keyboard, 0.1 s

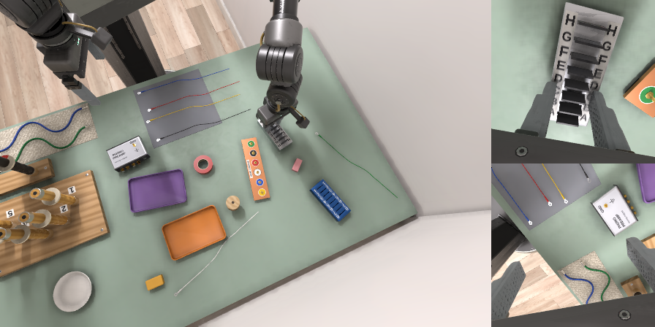R -318 503 340, 0 100 0, 8 0 -100, 110. L 114 732 338, 0 100 0, -82 0 -57, 36. Base. Camera 767, 4 96 27, 100 -4 0

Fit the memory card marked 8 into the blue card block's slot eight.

L> x36
